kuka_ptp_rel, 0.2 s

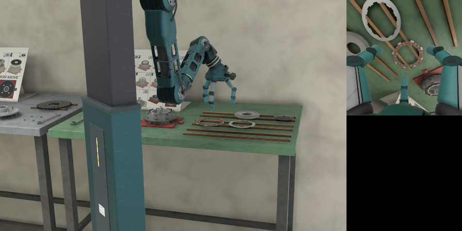R joints -27 5 124 -30 -100 -141, 404 103 948, -1 1 -100, -91 42 1, 111, tips 0 -66 153, 55 32 153, -54 31 153. Torso joints 743. Base. Camera -745 -1385 1404, 51 82 -26, 84 -54 -3

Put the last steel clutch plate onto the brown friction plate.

PTP_REL {A1 7.25, A2 4.32, A3 -6.26, A4 -1.22, A5 0.32, A6 3.22}
GRIP(119.9)
